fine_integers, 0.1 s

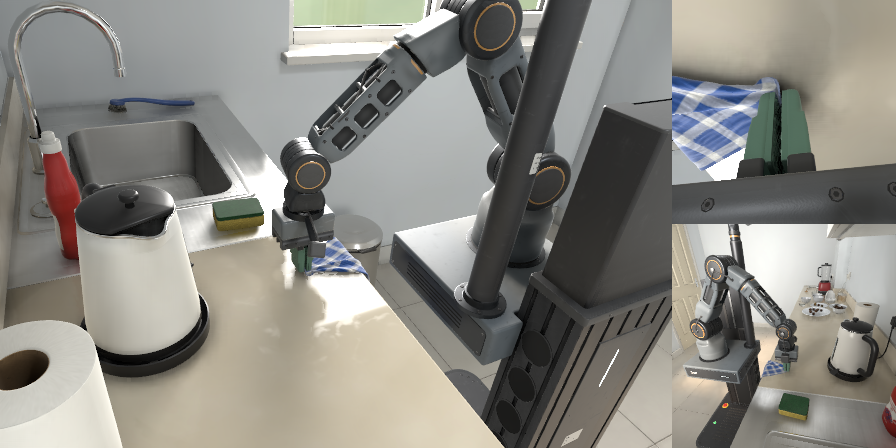R 131 421 20, 0 0 -100, 0 100 0, 3. Camera -525 713 557, 74 -40 -54, -44 -90 7
13131,42129,1954,18,31393,-51,286

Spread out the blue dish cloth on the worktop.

13158,42118,1951,21,31393,-11,593
